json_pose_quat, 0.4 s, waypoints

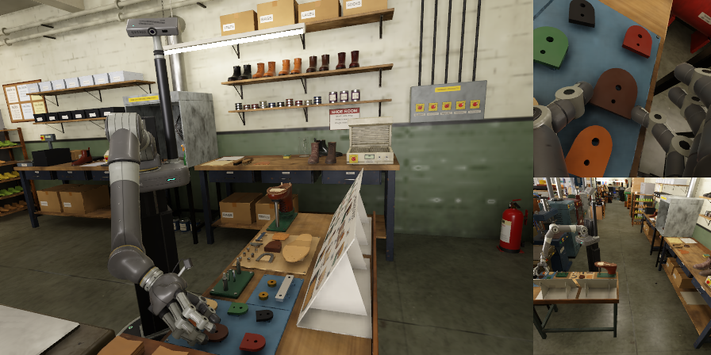R 789 21 844, 58 56 -59, 80 -51 31, 93, tips 0 -47 176, 30 69 179, 0 69 179, -30 23 175. Base. Camera 1471 -145 1367, -86 46 -21, 49 87 -7
{"arm": {"position": [0.789, 0.021, 0.844], "rotation": [0.082, -0.746, -0.489, -0.444], "gripper": 0.093, "thumb": [0.000, -0.047, 0.176], "index": [0.030, 0.069, 0.179], "middle": [0.000, 0.069, 0.179], "ring": [-0.030, 0.023, 0.175]}, "base": [0.000, 0.000, 0.000]}

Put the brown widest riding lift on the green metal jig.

{"arm": {"position": [0.787, 0.023, 0.849], "rotation": [0.080, -0.746, -0.490, -0.444], "gripper": 0.079, "thumb": [0.000, -0.034, 0.175], "index": [0.030, 0.073, 0.179], "middle": [0.000, 0.073, 0.179], "ring": [-0.030, 0.014, 0.173]}, "base": [0.000, 0.000, 0.001]}
